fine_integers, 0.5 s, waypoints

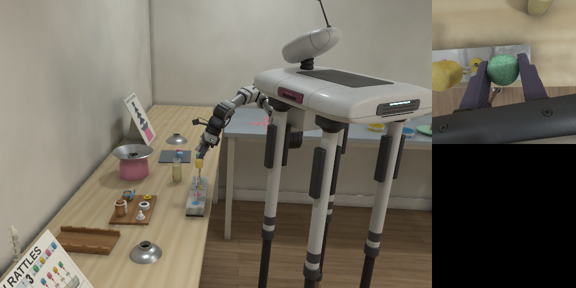R 422 336 158, 15 39 -91, 93 -35 0, 33. Base. Camera -985 981 793, 83 -43 -35, -45 -89 2
42225,33646,15832,-23465,-16183,-5130,3286,0,0,0

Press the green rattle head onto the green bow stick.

42231,33663,15822,-23461,-16182,-5124,5085,-12,-4,-2
